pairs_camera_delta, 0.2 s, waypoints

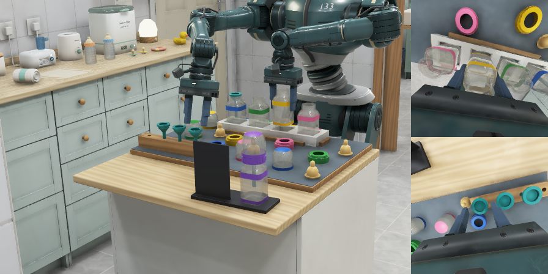R -28 -47 1765, -10 99 9, -81 -14 57, 50. L 242 -97 1901, 4 95 30, -81 -14 57, 55. Base. Camera 1401, -4 -95 -30

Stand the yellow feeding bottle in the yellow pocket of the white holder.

R: position x=+0 y=+1 z=+0 | L: position x=+0 y=+10 z=+4 grip=-4 | base forward=+0 left=+0 turn_left=+0.0
